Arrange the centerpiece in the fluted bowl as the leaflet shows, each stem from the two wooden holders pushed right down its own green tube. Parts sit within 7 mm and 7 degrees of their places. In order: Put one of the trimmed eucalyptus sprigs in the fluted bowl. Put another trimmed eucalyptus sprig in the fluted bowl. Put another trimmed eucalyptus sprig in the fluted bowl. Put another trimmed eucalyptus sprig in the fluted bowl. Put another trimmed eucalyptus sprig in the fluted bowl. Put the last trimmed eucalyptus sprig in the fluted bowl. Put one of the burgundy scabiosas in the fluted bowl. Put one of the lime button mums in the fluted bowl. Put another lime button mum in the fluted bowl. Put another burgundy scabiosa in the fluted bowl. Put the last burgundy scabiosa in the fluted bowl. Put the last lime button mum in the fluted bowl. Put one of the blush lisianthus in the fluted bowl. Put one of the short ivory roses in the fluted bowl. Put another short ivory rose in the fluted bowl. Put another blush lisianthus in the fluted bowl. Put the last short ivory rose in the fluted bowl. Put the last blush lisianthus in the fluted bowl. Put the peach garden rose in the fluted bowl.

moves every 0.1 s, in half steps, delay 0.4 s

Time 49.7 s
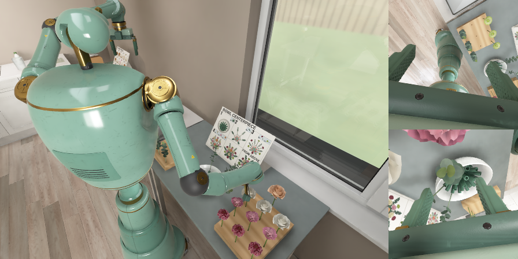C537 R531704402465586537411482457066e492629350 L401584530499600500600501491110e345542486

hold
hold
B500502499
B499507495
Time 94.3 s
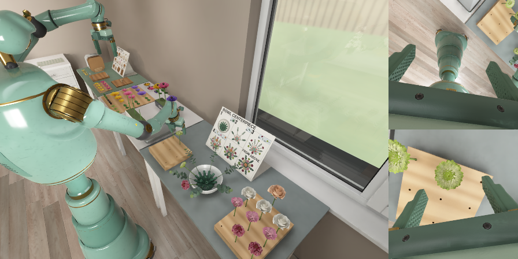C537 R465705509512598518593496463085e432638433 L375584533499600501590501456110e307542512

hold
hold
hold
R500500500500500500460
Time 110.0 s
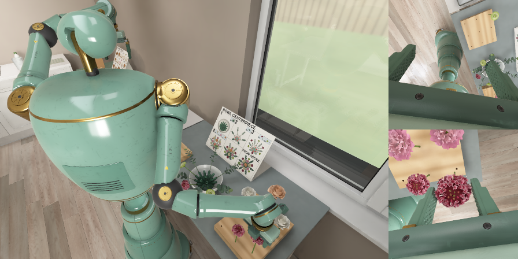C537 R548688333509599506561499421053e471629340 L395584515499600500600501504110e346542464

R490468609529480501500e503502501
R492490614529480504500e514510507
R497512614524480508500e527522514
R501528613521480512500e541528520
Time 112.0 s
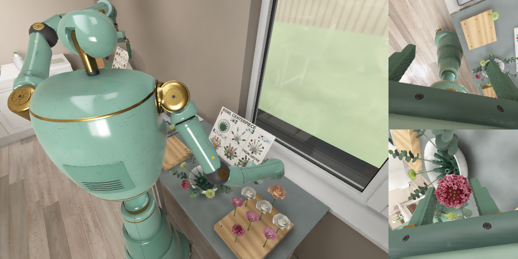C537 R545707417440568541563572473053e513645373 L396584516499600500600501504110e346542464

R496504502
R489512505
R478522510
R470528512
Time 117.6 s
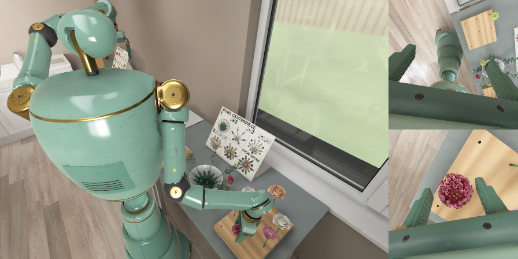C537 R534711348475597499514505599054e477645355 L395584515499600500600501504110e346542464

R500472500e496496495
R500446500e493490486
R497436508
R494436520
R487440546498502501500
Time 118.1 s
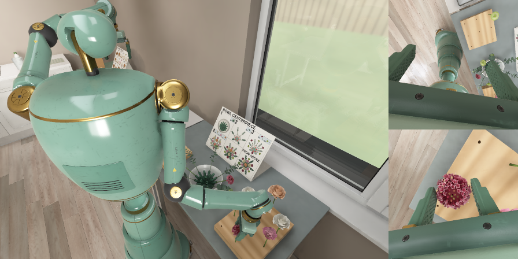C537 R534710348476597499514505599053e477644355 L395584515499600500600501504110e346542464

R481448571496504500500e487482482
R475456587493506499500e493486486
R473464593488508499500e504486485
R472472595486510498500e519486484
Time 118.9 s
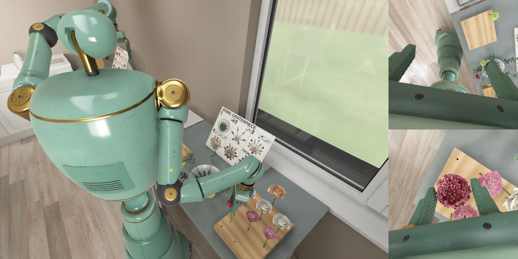C537 R529688367478597493518511598053e473638348 L395584515499600500600501504110e346542464

R472494600479514492500e642480523
R472498600476516492500e663478553
R472500600475516490500e671476589
R471504598473516491500e669468626
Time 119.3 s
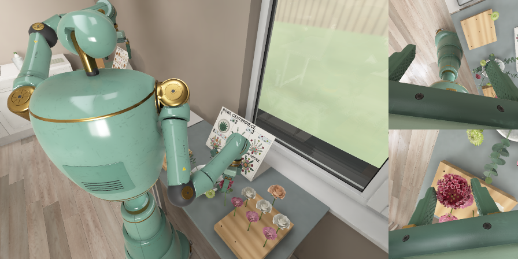C537 R524685386482597484526521594053e484635345 L395584515499600500600501504110e346542464

R470506596473518491500e647464656
R473508597472518489500e606474671
R475512596472518487500e559492669
R478514593473518486500e519506657
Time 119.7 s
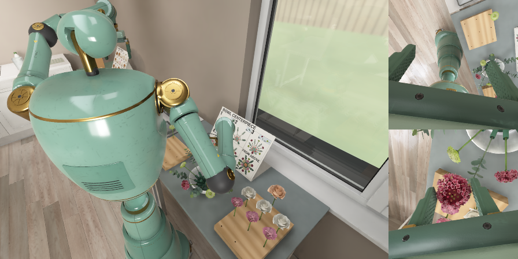C537 R518684410487594467538535585053e518630356 L395584515499600500600501504110e346542464

R479516590476518487500e491518639
R478522593479516488500e476518631
R477526595481512489500e464514628
R476530598488508494500e453512615
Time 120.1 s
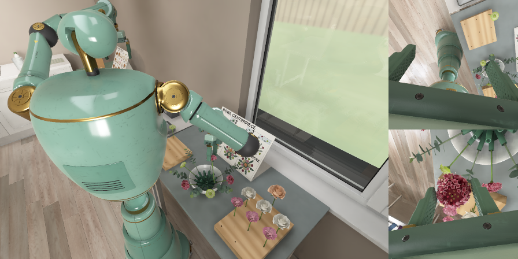C537 R512687430490585449552548571053e541625392 L395584516499600500600501504110e346542464

R475536596496504497500e440518597
R477542591e433522583
R479546585e423522576
R483546572
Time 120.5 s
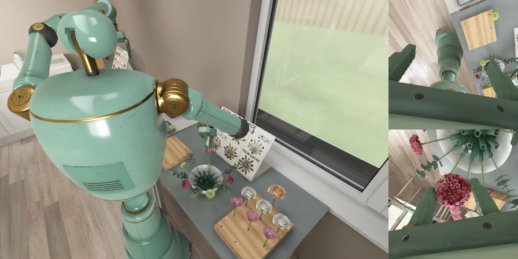C537 R508691447491577437562554557053e537629421 L395584515499600500600501504110e346542464

R487544553
R492542526
R497536504
R500522496
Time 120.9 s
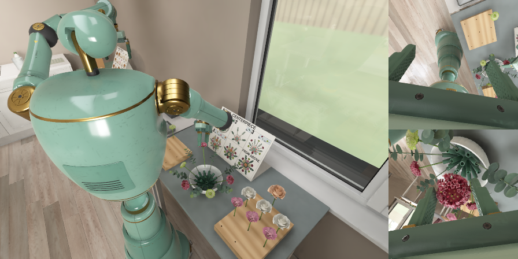C537 R502701469491574433564556552053e522633441 L395584515499600500600501504110e346542464

hold
hold
hold
R505504496
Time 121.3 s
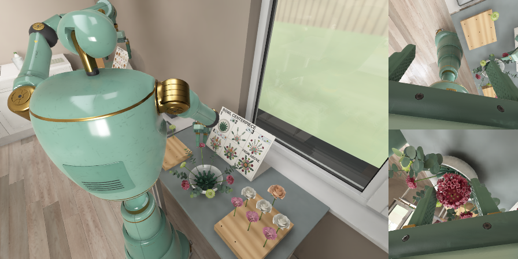C537 R501710476491574434565555553053e511636448 L395584516499600500600501504110e346542464

R509508491
R508512485
R504516480
R501520475
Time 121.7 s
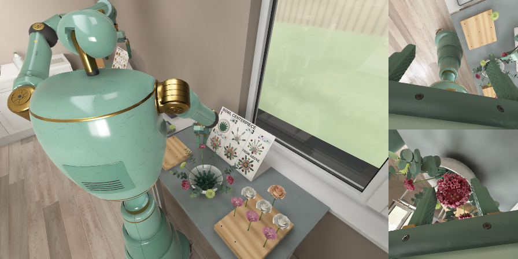C537 R501711476491575434565554553053e510637448 L395584516499600500600501504110e346542464

R502524472
R504526471
R503522474
R501512484
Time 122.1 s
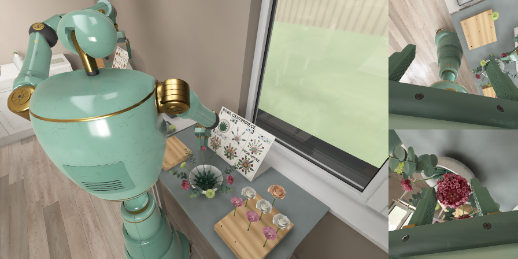C537 R502714473491575434565555553053e511638446 L395584515499600500600501504110e346542464

hold
hold
R501502497
R502502495500500500526
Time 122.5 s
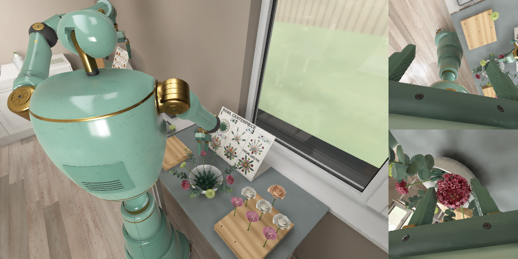C537 R503718468491575434565555553053e512640442 L395584515499600500600501504110e346542464

hold
hold
hold
R498498505
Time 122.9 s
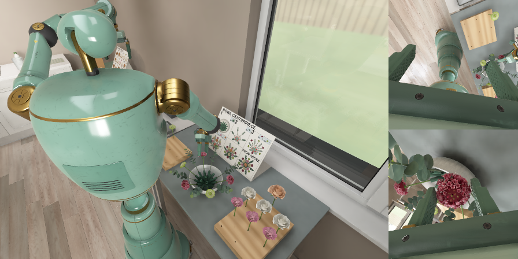C537 R503719466491575434565555553055e512640441 L395584516499600500600501504110e346542464

R494484525502500499500
R488472545507502501500
R472470567516504501500
R454474580525504501500
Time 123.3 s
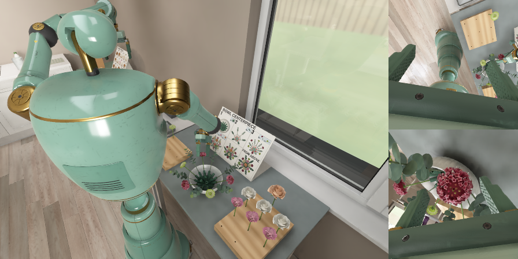C537 R503719466491575434565555553079e512640441 L395584515499600500600501504110e346542464

R439480587532506502500
R432484586534506502503
R430488582536508501500
R430492580536510501505
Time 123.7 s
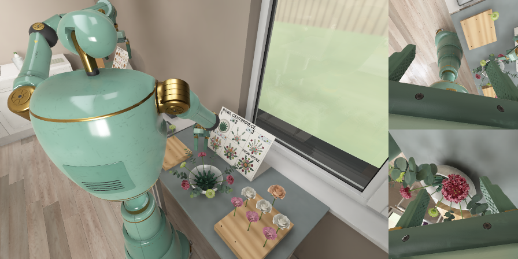C537 R500715475490578439565552556079e511638445 L395584515499600500600501504110e346542464

R429492578536510501500
R428492576536510501500
R426492577536512501500
R426490577536514501500
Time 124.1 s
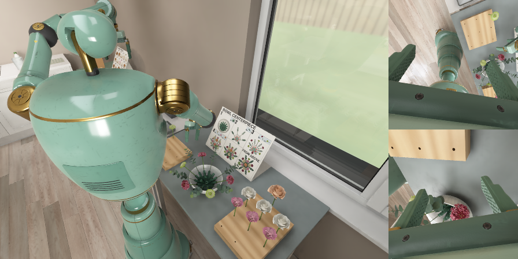C537 R484712496487592463568535564084e507637449 L395584516499600500600501504110e346542464

R423490576534514502500
R425490571531514501500
R433488563526512499500
R447490547520510499500
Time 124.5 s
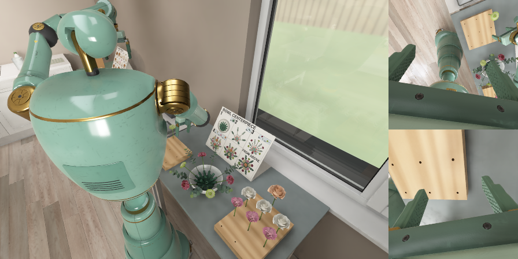C537 R469710513485598489573519565084e500638452 L395584515499600500600501504110e346542464

R470512525513506498500
R490532507
R499526498
R502510499
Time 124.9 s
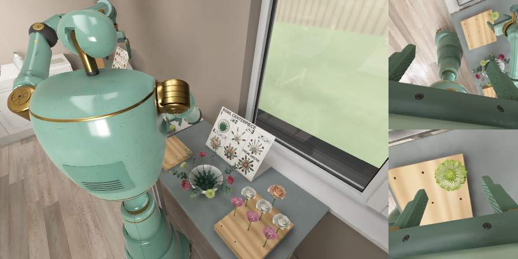C537 R454708527485598510579506561084e490637457 L395584516499600500600501504110e346542464

hold
hold
R501500497500500500460
R501500497500500500460
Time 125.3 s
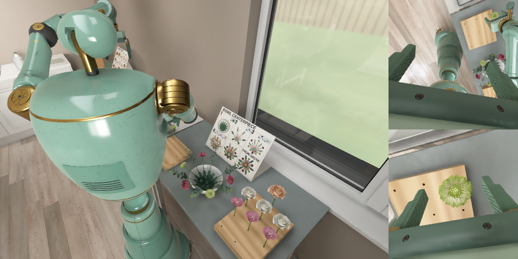C537 R451712530486598514580503560084e485636458 L395584516499600500600501504110e346542464

R499500498500500500460
R500498500500500500490
R500494500500500500490
R500470500501500502490
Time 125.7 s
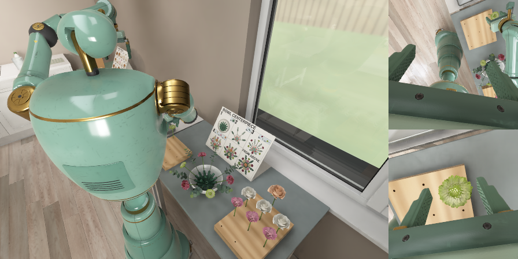C537 R452712530486598514580503560054e485636458 L395584515499600500600501504110e346542464

R501440497
R505416493498500501500
R510404489496502500500
R521402474492506502500
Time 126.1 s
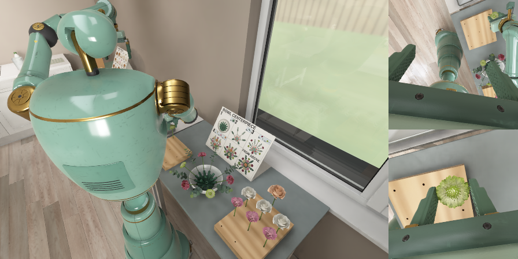C537 R451711530486598514580503560048e485636458 L395584516499600500600501504110e346542464

R534408455486512502500
R550426438479518503500
R563446428477522502500
R570464420476524505500
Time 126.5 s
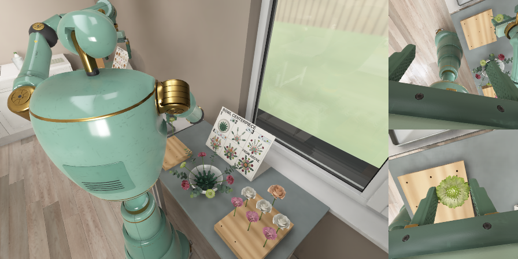C537 R453693528485598514581504558048e493636457 L395584515499600500600501504110e346542464

R576478417474524506500
R578492418472526507500
R579502420472526507500
R581510424475526508500
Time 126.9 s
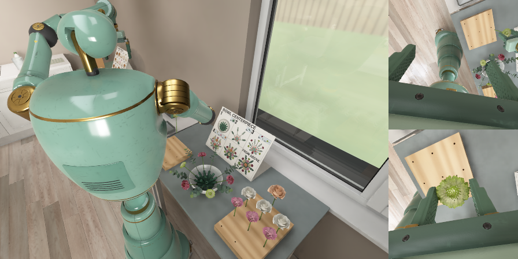C537 R462680517484599505587512547048e506635452 L395584516499600500600501504110e346542464

R584516425475528508500e563482437
R584520429476528509500
R583524432476528509500
R584530435476528509500
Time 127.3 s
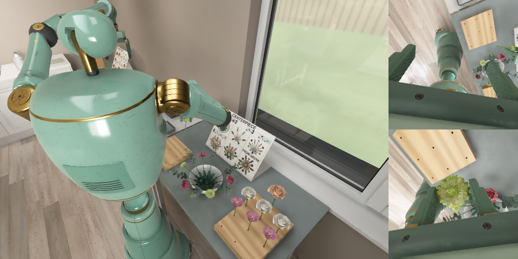C537 R481677498478597489594524524048e524631442 L395584516499600500600501504110e346542464

R584534440477528509500
R587536445480528509500e524484453
R586538448482526509500
R585542451482524509500
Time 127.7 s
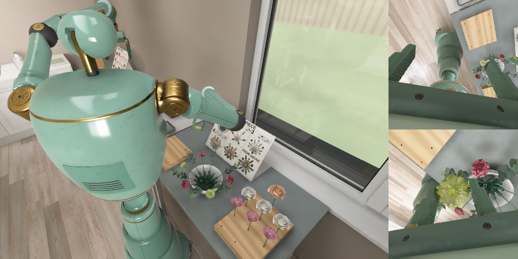C537 R498682483469592478595532499048e537626428 L395584515499600500600501504110e346542464

R583546456484524508500
R583552460486524507500
R579554467487522506500
R565554473488518503500
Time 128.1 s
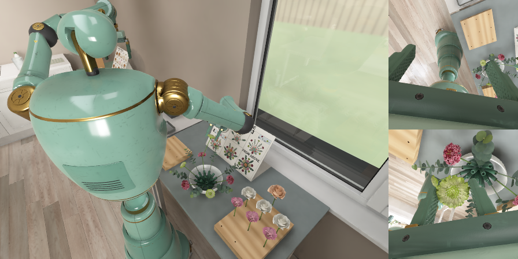C537 R515689472458587473590536478048e542622417 L395584515499600500600501504110e346542464

R548552479492514502500
R523548483494508501500
R504542485
R497526493499500498500
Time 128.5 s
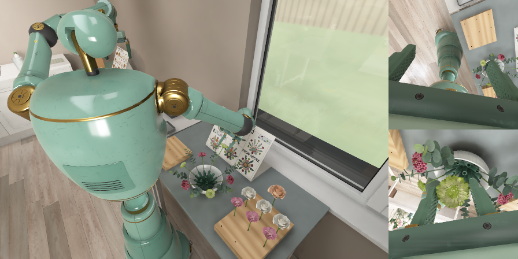C537 R534701462447580472581539456048e541624417 L395584515499600500600501504110e346542464

hold
hold
hold
R496504497
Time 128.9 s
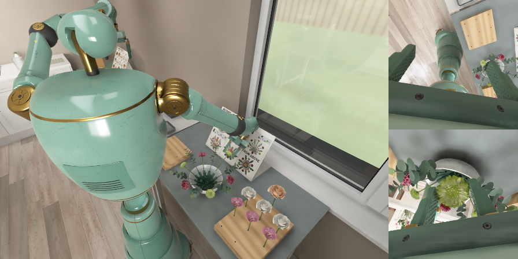C537 R539711458444578471578538450048e536629423 L395584516499600500600501504110e346542464

R491512495
R481522487
R473528480
R472530478
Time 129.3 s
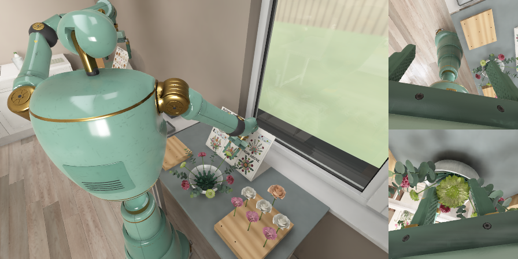C537 R539711458444578472578538450048e535630423 L395584515499600500600501504110e346542464

R475528481
R483516488
hold
hold
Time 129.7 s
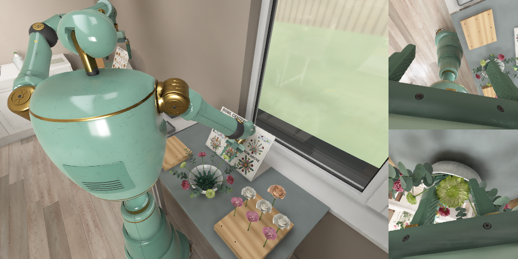C537 R534716455444578471578538450048e534632421 L395584515499600500600501504110e346542464

R499500498501500502514
hold
R499500498500500500500
R500500500
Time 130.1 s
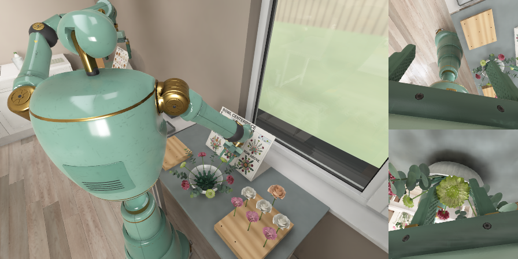C537 R532719454444578472578538450048e534634418 L395584515499600500600501504110e346542464

R503498501
R514484511
R527466520
R532444520500502496500
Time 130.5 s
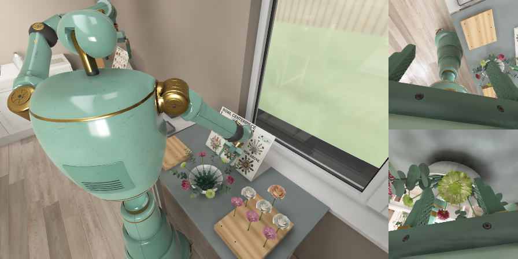C537 R532720453444578472578538450062e534634418 L395584515499600500600501504110e346542464

R529424515501502493500
R522410509502502495500
R515402508
R512402512500498504500
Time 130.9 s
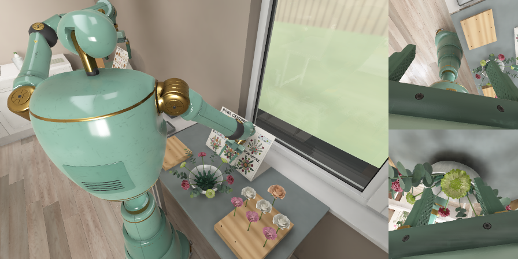C537 R535715456444578472578538450062e534632420 L395584515499600500600501504110e346542464

R512410516498498510500
R508444512
hold
hold
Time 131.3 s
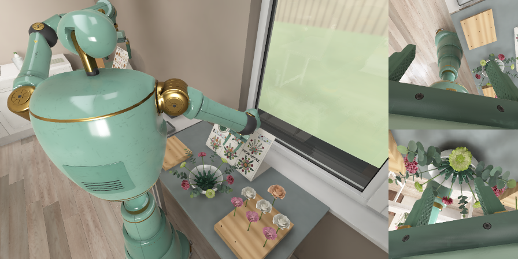C537 R540696459447581473579535450062e544621414 L395584515499600500600501504110e346542464

R499498498
hold
B492502495
B477505487
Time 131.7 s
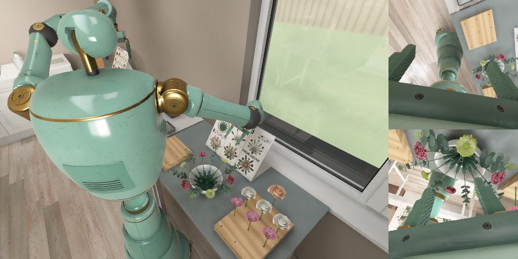C537 R541686461444578472578538450062e547614414 L395584516499600500600501504110e346542464

B463508479
B453512472
B448514468
R496498497500500500500 B447513469
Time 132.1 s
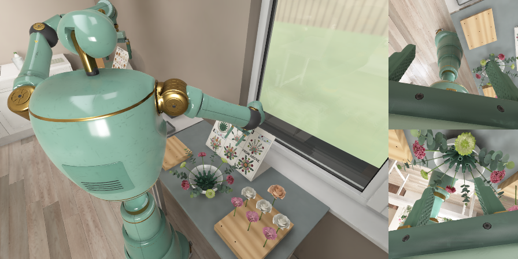C537 R542686458444578473577538449062e547614412 L396585515499600499600501503110e346542463

B453512472
B463509478
B476505487
hold
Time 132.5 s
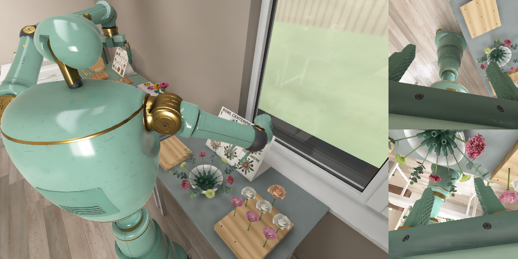C537 R542686425442578478573538443062e544614383 L402584493499600500600501495110e347542450

hold
hold
hold
hold
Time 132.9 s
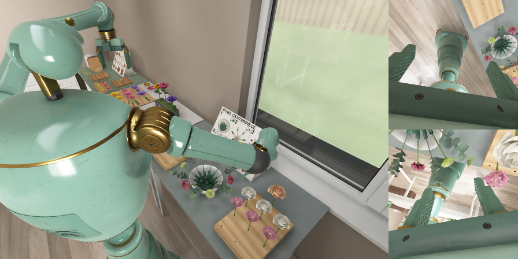C537 R540686405441578481570538439062e540614359 L404584480499600501599501490110e347542438

hold
hold
hold
hold
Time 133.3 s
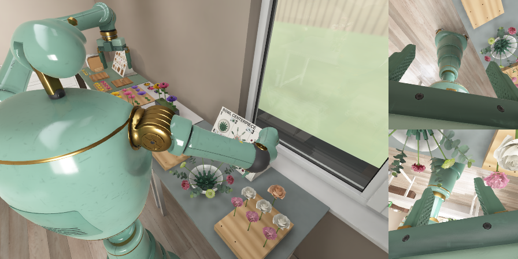C537 R541686406441578481570538439062e540614359 L404584482499600500599501490110e347542438

hold
R499504480507494497500
R501512460514488493500
R506518444520482491500
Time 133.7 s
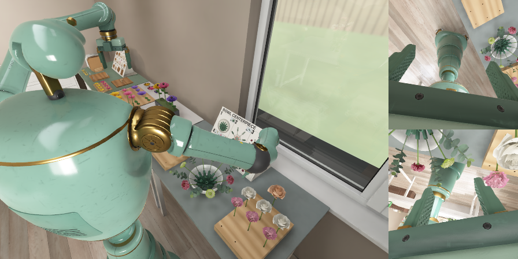C537 R541686406441578481570538439062e540614359 L404584481499600500599501490110e347542438

R508520434523480489500
R508518434524478486500e498472421
R507512437524480484518e483496413
R512508432522482481500e472504405
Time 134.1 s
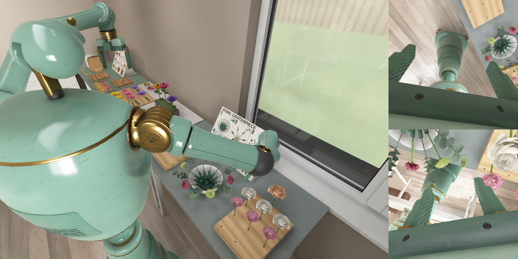C537 R541687402443580482573539444062e541612354 L404584481499600500599501490110e347542438

R516504431522482476514e455516397
R518504427520484473500e432538390
R520504426519488471500e412554395
R521514428518490469500e398566411
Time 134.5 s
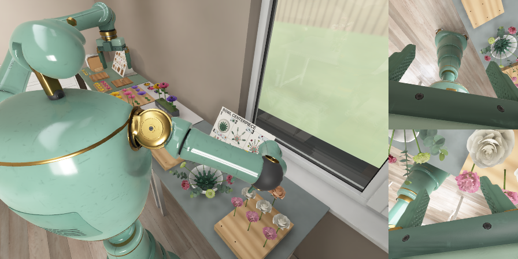C537 R542691388454588489584540464079e540607338 L404584481499600500599501490110e347542438

R522526430515492466500e386578433
R517544448511496468500e393576462
R510564466509498473500e413566486
R505568487507498481500e442550503
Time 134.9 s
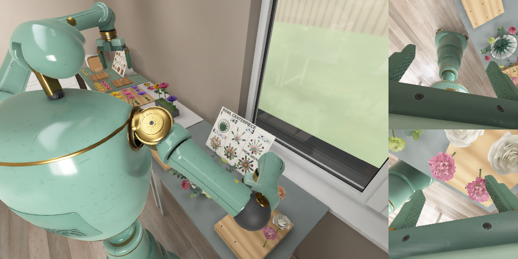C537 R547692371476597501595524482093e527614315 L404584481499600500599501490110e347542438

R499562498502500490500e467538514
R496542502
hold
hold
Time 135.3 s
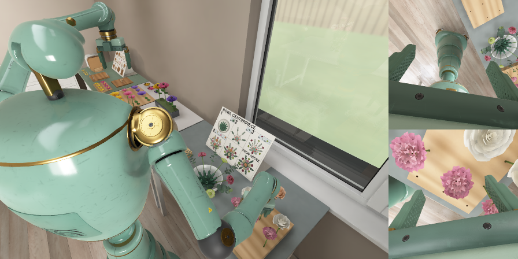C537 R551702361496600509599505486093e505628306 L404584481499600500599501490110e347542438

hold
hold
hold
R501500502500500500460
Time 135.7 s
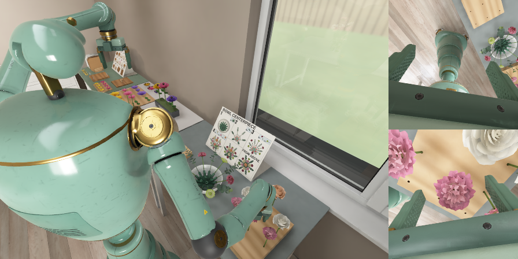C537 R551709361499600510599502486093e501633308 L404584481499600500599501490110e347542438

R500500500500500500460
R500500500500500500460
R499500498500500500490
R500500500500500500490
R500500500500500500490
